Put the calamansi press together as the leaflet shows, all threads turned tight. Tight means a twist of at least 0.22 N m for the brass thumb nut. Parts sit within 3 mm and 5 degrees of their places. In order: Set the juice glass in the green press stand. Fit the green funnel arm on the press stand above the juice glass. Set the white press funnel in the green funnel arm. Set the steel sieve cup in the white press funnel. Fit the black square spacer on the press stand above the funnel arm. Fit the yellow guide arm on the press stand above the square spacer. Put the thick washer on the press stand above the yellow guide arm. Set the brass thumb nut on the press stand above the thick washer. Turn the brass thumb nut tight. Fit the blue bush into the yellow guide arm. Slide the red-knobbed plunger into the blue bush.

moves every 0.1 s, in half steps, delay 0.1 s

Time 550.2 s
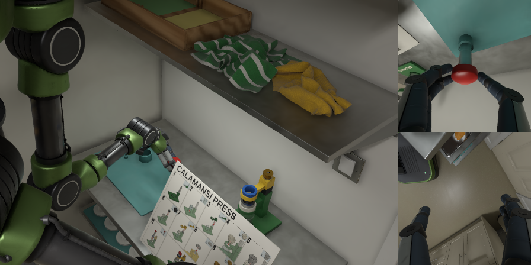C537 R560744347500600500600500506126t500425646i512574647m488574647e497657343 L487742531549587508484500599043t500531646i512470647m488472647e416684436

L497476500t500483495i500513497m500512497
L499456498
L499442498i500514496m500513496
L499442498i500514497
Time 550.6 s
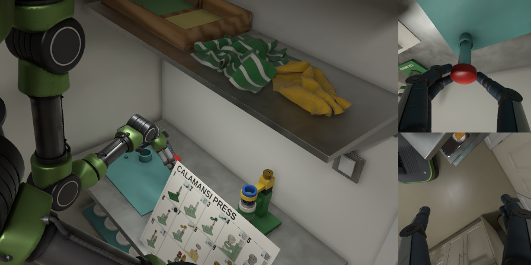C537 R560744347500600500600500506126t500425646i512574647m488574647e497657343 L487738531549587508484500599039t500528645i512470647m488473647e416684436

L497450500
L497468500
hold
hold
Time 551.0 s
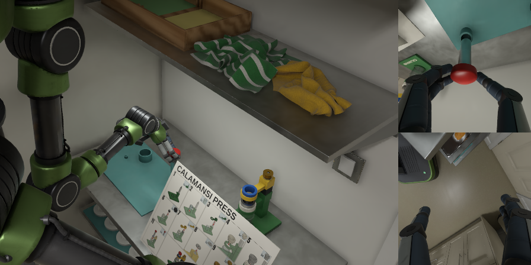C537 R560744347500600500600500506126t500425646i512574647m488574647e497657343 L487731531549587508484500599039t500528645i512470647m488473647e415684436

hold
hold
L499488498
L502476499
L506454498
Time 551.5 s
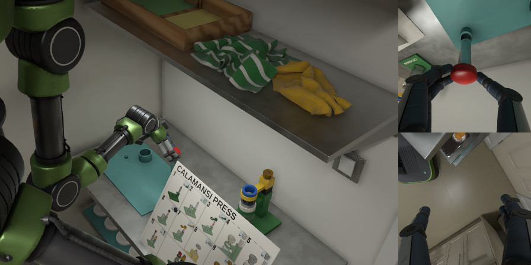C537 R560744347500600500600500506126t500425646i512574647m488574647e497657343 L487730531549587508484500599039t500528645i512470647m488473647e415684436

L515436495
L528420487
L543412474
L563416454
